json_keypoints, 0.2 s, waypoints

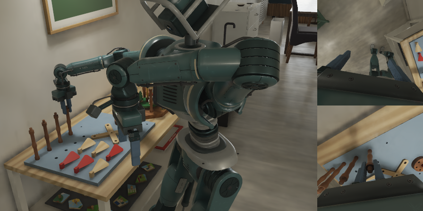R 425 -573 916, 0 0 -100, -86 -52 0, 20. L 329 256 1158, 0 0 -100, 0 -100 0, 110. Base. Camera 501 951 1613, -32 -85 -42, -93 36 -3
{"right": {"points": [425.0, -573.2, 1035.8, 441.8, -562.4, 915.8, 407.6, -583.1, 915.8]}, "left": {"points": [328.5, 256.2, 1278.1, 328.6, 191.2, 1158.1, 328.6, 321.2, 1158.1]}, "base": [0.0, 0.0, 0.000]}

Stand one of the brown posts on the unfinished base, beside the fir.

{"right": {"points": [424.9, -573.2, 1044.8, 433.2, -567.6, 924.8, 416.1, -577.9, 924.8]}}
